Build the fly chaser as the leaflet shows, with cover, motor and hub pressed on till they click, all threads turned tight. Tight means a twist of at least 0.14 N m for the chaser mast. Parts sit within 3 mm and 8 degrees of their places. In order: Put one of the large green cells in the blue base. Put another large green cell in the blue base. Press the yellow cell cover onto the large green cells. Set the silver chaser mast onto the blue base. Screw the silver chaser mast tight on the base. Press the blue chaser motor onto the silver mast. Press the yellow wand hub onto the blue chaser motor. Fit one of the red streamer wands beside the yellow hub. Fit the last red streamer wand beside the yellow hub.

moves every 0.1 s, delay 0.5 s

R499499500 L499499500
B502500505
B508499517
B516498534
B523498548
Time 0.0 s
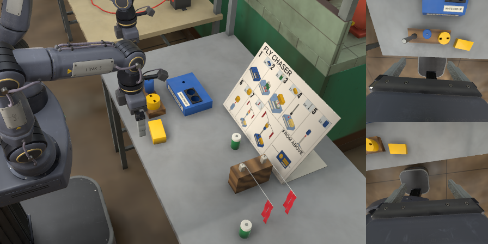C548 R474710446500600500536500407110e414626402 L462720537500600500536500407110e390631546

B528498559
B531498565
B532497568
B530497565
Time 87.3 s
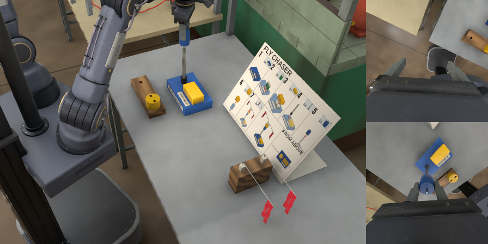C548 R511712554500600500472500404039e467638491 L410707595500600500569500427110e350626550

hold
R499499499
hold
R500500499
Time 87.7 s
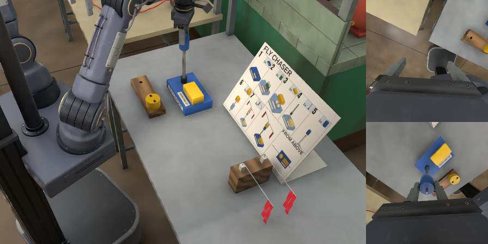C548 R510717554500600500472500404039e467639492 L410707595500600500569500427110e350626550

R500503499
R500506499
R499507499
R499508499
R500510499
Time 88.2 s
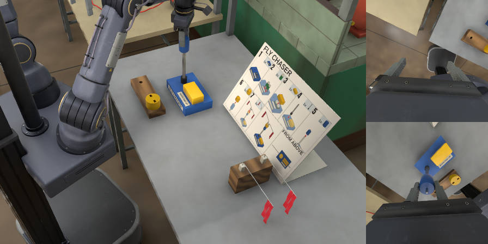C548 R510719554500600500472500404039e467639492 L410707595500600500569500427110e350626550

R500514499 L500500499
R500517499
R500519499
R500520499
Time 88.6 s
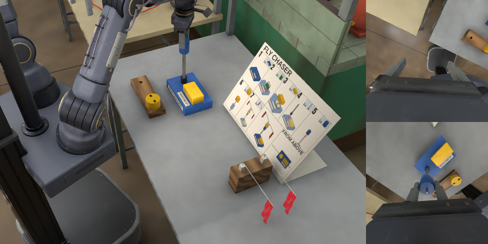C548 R510721555501600500472500404039e467639493 L410707595500600500569500427110e350626550

hold
hold
R500514499
R500508499
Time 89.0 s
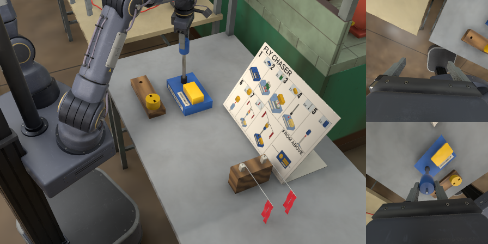C548 R510721554501600500472501404039e468639493 L409707594500600500569500427110e350626550

R500502499
R499497499
hold
R499496499
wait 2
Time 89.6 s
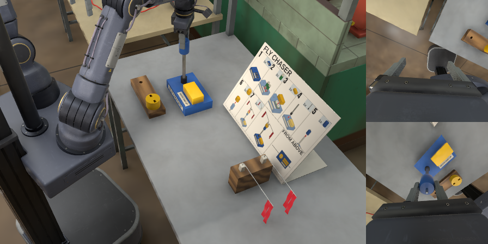C548 R511721554500600500472500404039e468640493 L410708595500600500569500428110e350626550

R499497499500500500517
hold
hold
hold
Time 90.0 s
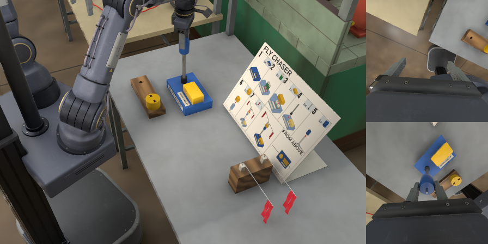C548 R511721554500600500472500404039e468639493 L410707595500600500569500427110e350626549

hold
R500500498
hold
hold
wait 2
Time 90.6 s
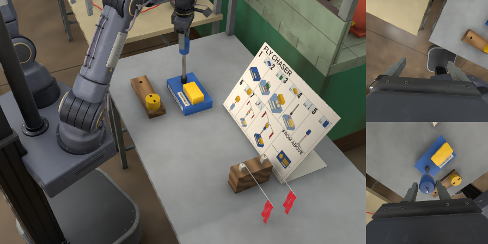C548 R510720555500600500472500404056e467639492 L410707595500600500569500427110e350626549

hold
R499500499
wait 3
R500488498500499500500
R499479498500495500524
R497484498500483500500
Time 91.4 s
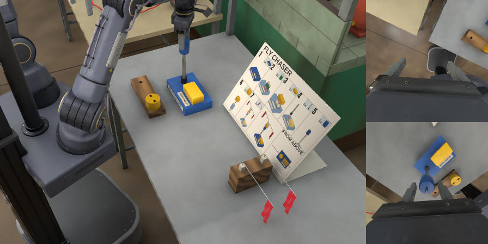C548 R510720554500600500472500404056e467639493 L410707595500600500569500427110e350626550

R495497498500470500500
R494507497500463500500
R493515497500462500500
R492519494500462500500
R491520492500462500500
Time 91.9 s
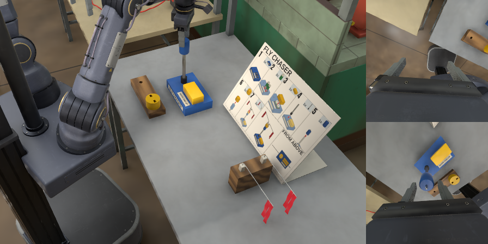C548 R510715554500600500478500403056e467638491 L410707595500600500569500427110e350626550

R487520487500461500500
R484520483500462500500
R481520478500462500500
R479520474500463500500
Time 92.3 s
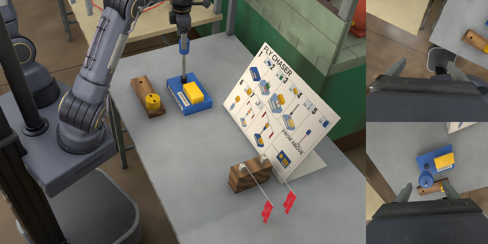C548 R508719553500600500531500405080e470638488 L410707595500600500569500427110e350626550

R474521470500462500500
R472522466500462500500
R471524464500463500500
R473527466500466500500
